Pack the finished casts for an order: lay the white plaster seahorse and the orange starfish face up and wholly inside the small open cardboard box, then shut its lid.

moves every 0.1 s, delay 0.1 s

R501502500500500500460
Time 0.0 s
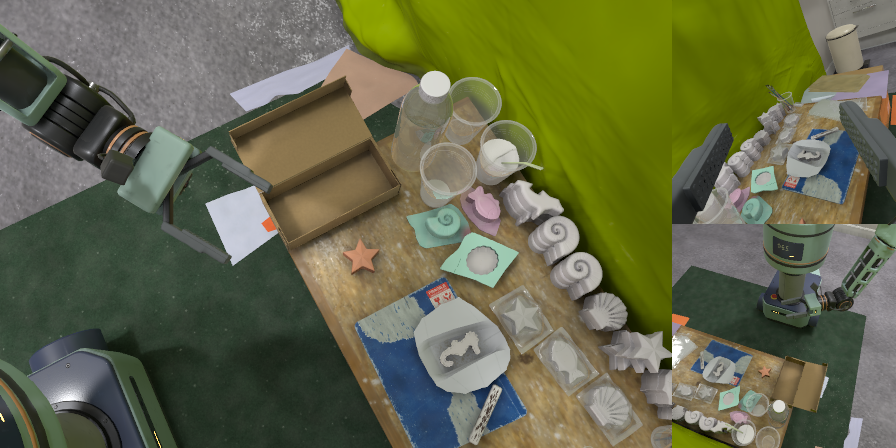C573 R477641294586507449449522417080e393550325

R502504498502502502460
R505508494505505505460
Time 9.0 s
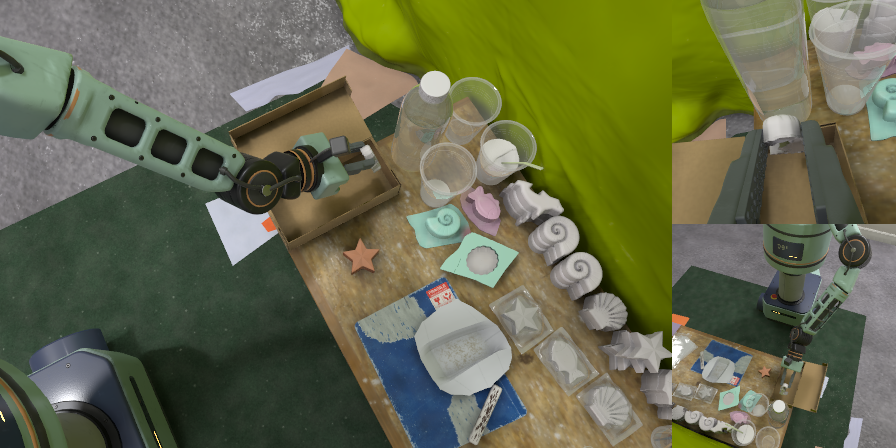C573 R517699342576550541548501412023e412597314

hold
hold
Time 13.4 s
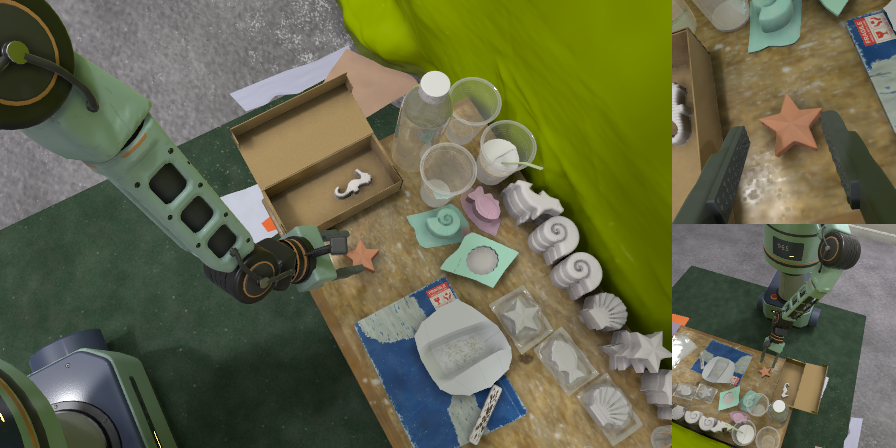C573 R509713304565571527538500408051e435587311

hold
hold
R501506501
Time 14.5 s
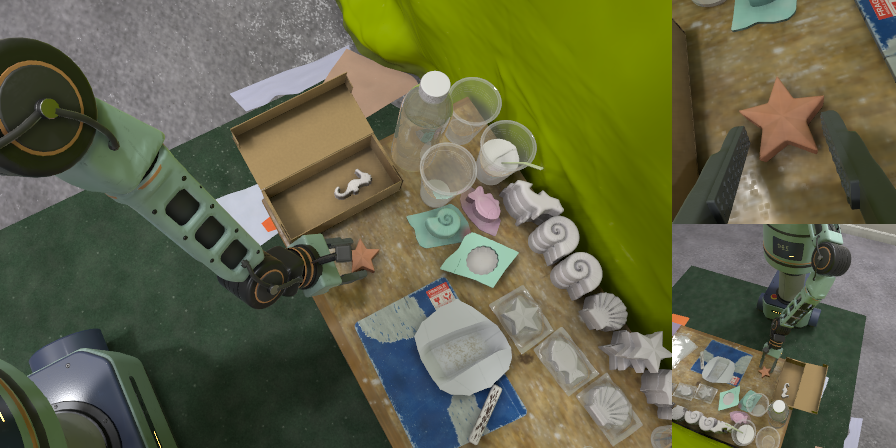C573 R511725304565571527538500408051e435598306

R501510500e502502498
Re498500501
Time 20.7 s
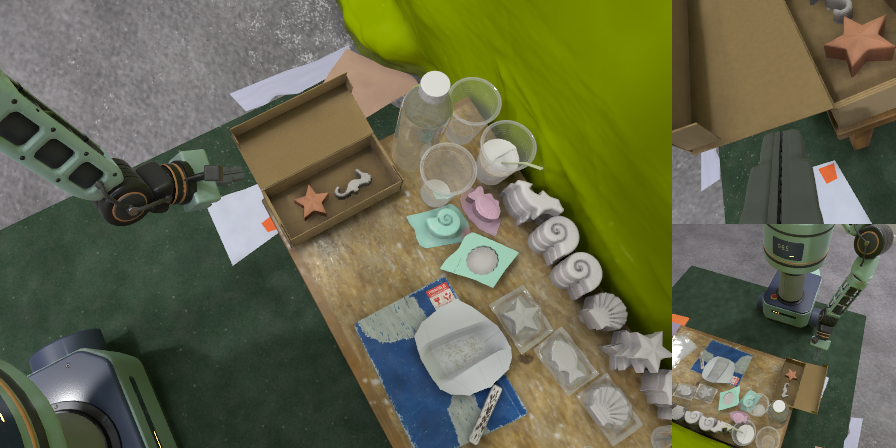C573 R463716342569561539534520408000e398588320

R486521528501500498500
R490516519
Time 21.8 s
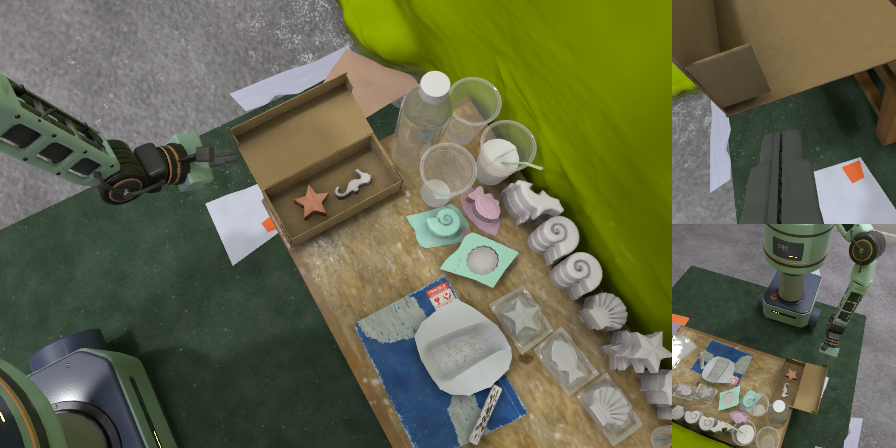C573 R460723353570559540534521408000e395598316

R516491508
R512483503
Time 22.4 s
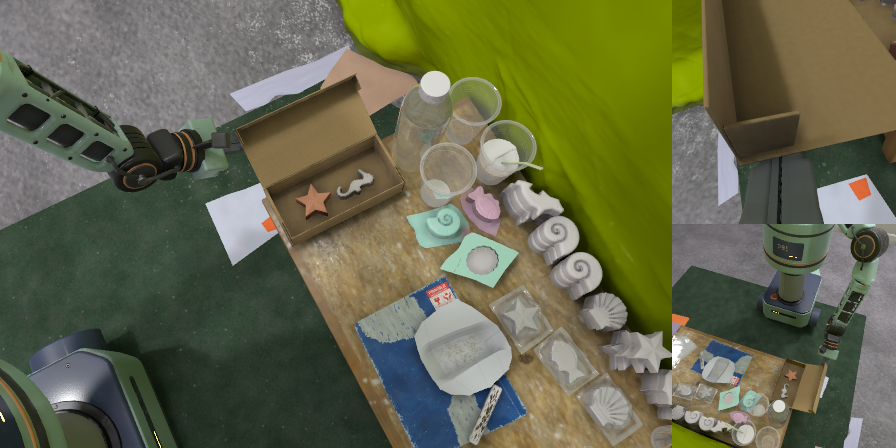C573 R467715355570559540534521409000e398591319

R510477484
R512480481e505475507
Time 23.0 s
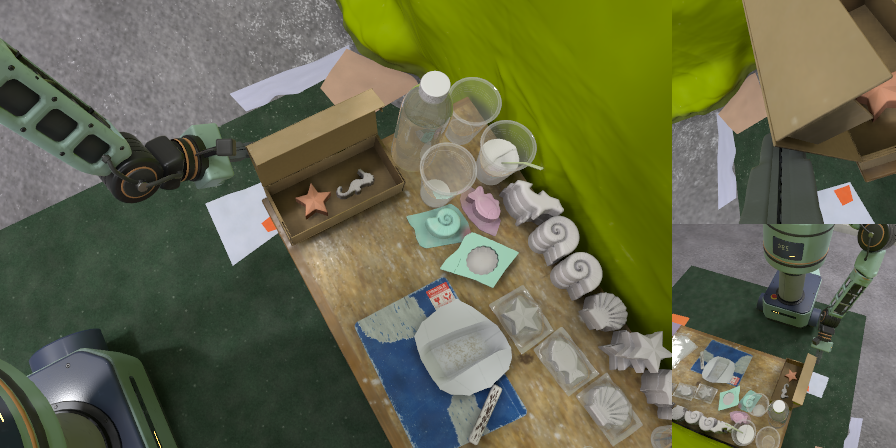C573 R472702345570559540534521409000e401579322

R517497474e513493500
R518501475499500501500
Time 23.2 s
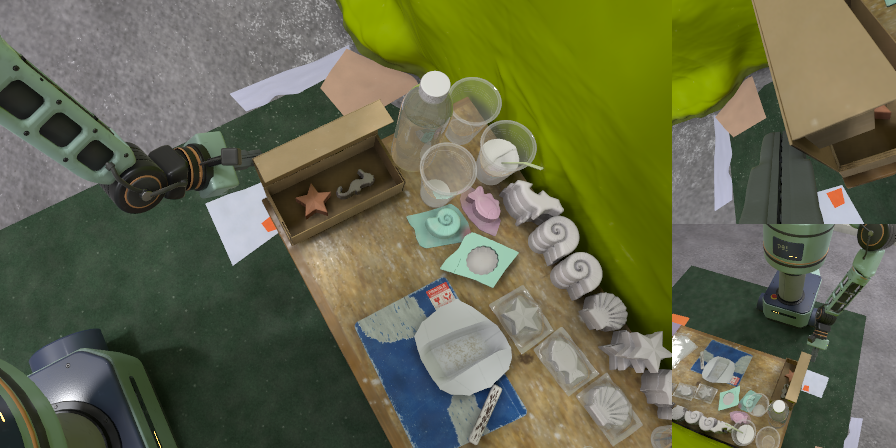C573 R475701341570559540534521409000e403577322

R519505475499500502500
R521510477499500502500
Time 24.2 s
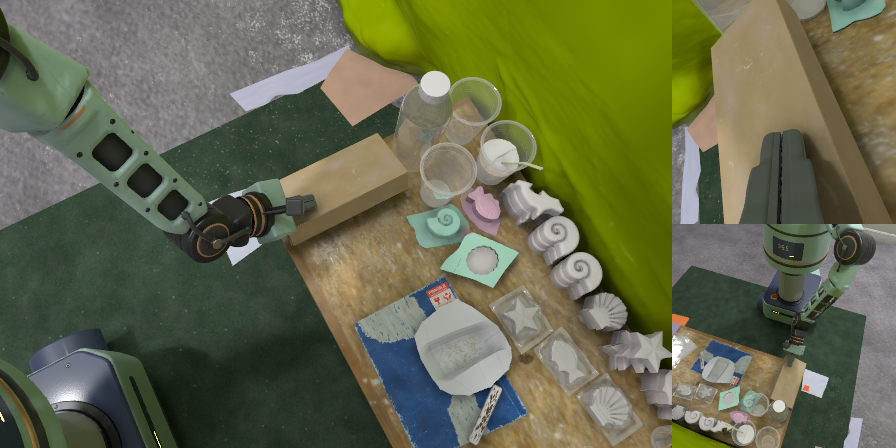C573 R496711326569561539534521408000e421589315

R506517498
R503512500
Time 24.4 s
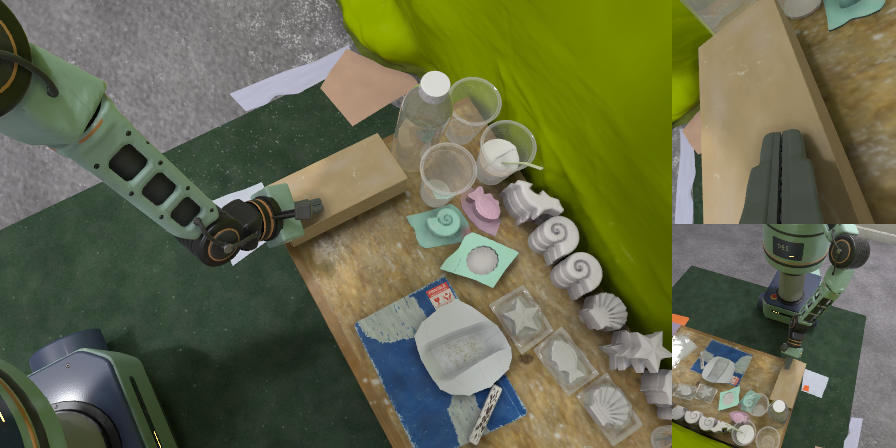C573 R498715325569561539534521408000e424592313

R501508500
R501505500
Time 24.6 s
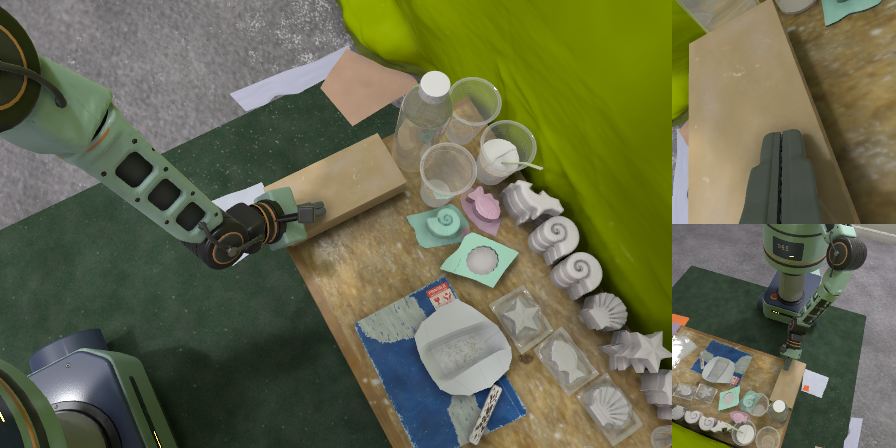C573 R499717325569561539534521408000e424594312

hold
hold
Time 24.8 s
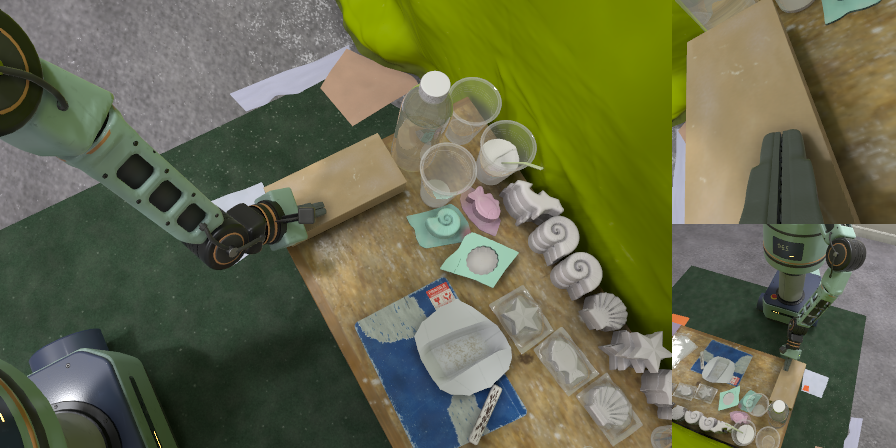C573 R499717325569561539534521408000e424595312

R499498499
R496491498499500500540
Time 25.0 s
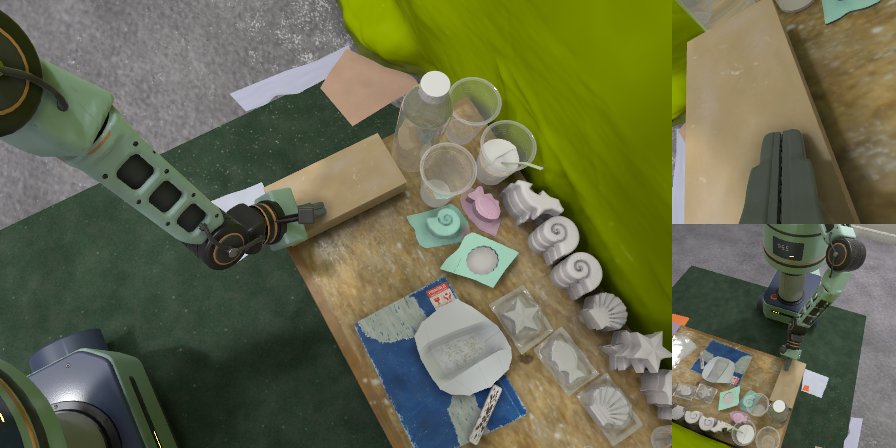C573 R499717325569561539534521408000e424595312

R491479495499500500540
R485468493499500501540
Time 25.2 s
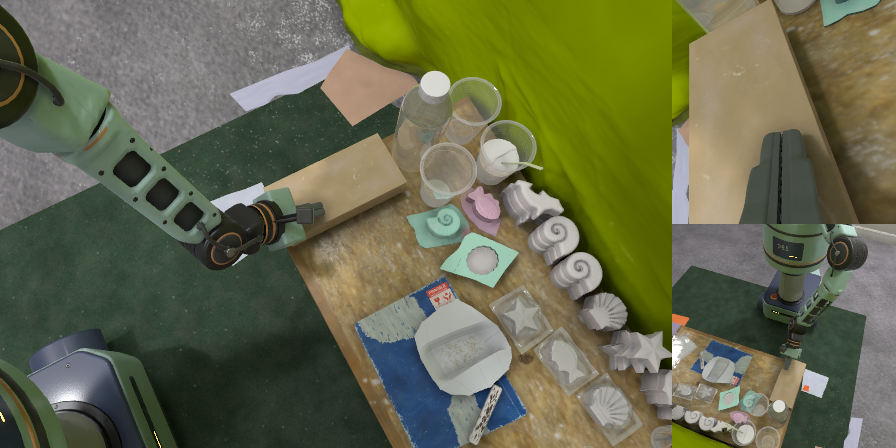C573 R498715325569561539534520408000e424593313

R477459487499500502540e487452520
R471454484499500502540e486448519
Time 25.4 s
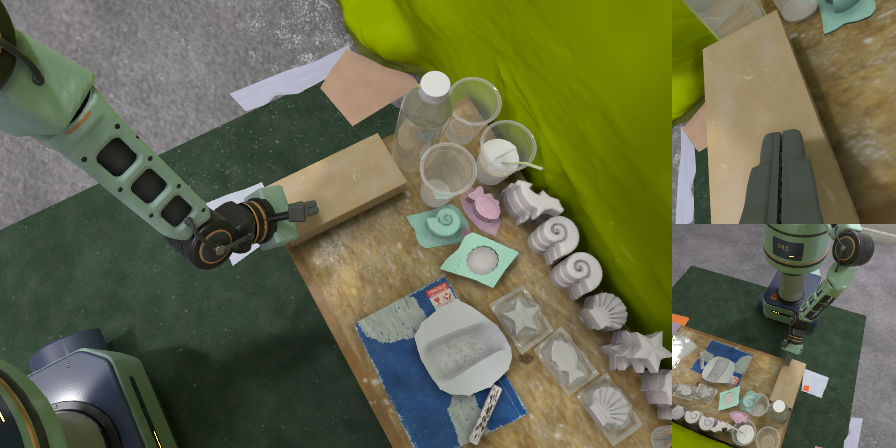C573 R495709323568562539534520408002e422588315

R466453481499500502540e483447517
R466455481499500501540
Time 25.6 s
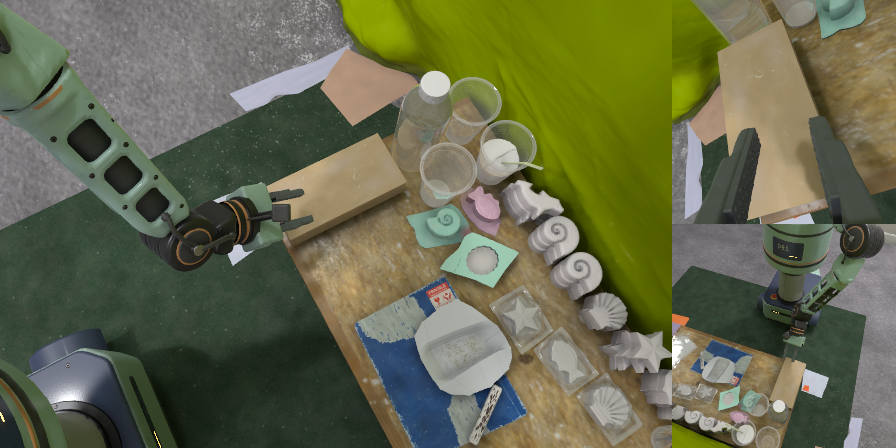C573 R489700320568563538534520408047e420579319

R472464484499500501531
R480475489499500501500
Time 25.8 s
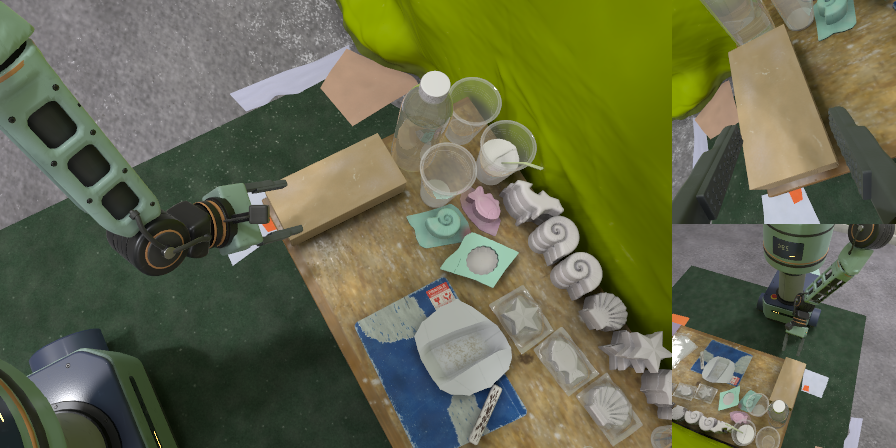C573 R483691316567564538534520408075e417570321

R490487494
hold
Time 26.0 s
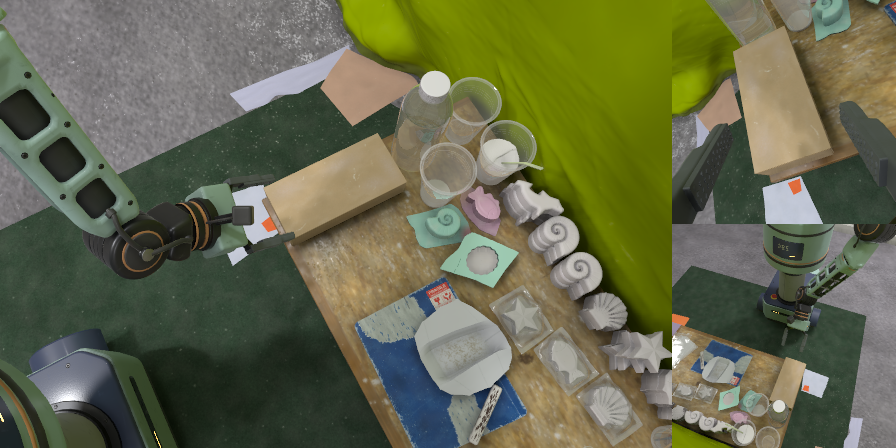C573 R480687314567564538534520408080e414565323

hold
hold
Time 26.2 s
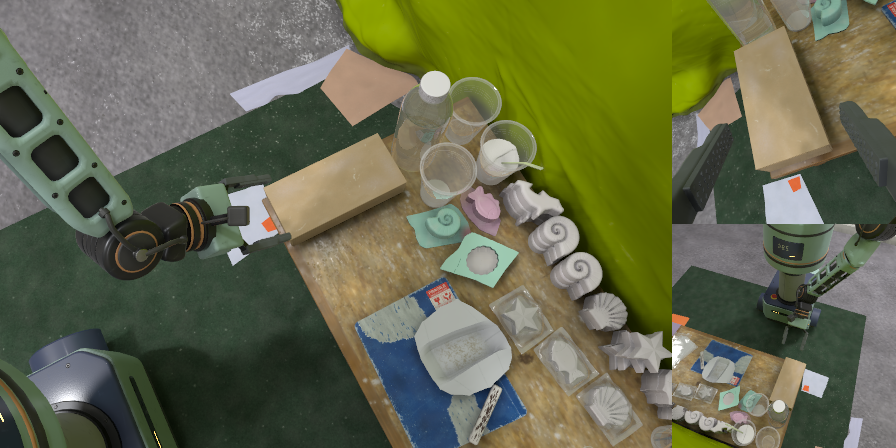C573 R479686314567564538533519408080e413564323

hold
hold
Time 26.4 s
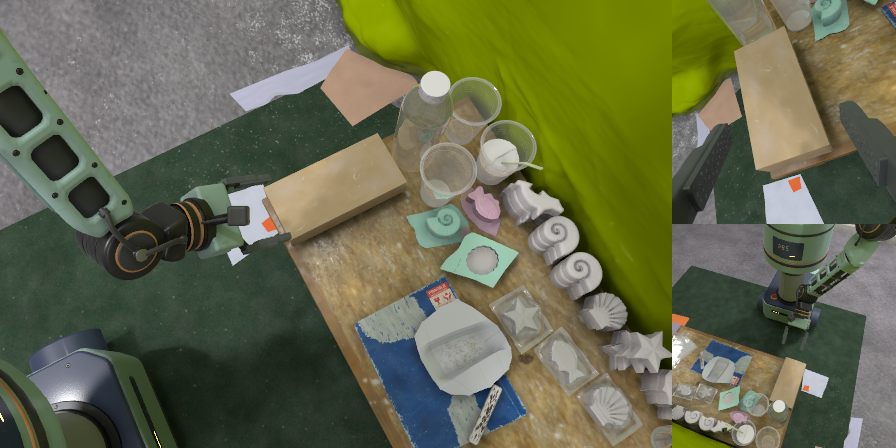C573 R479686314567564538533519408080e413564323

hold
hold
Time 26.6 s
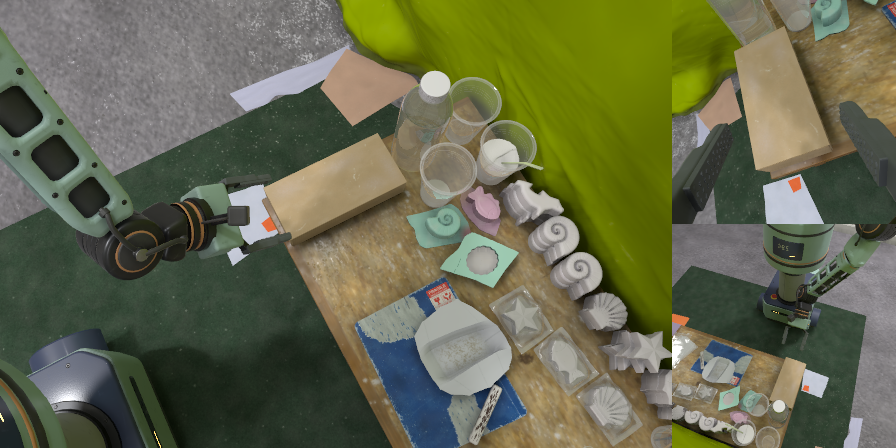C573 R479686314567564538533519408080e413564323

hold
hold
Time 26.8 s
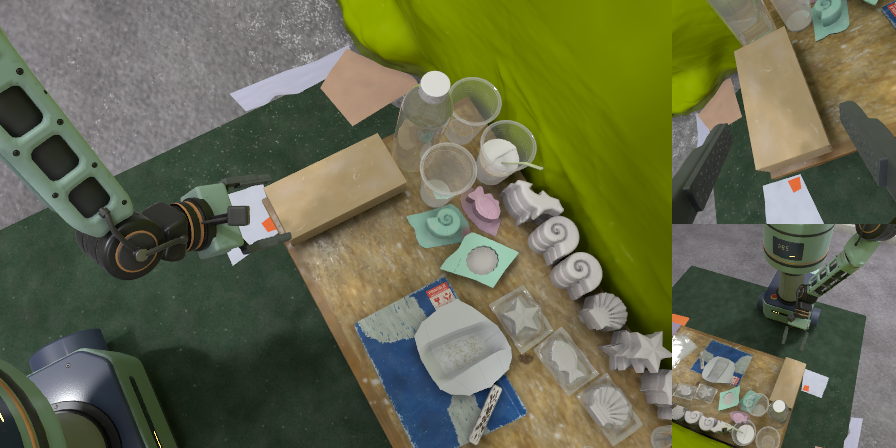C573 R479686314567564538533519408080e413564323

done
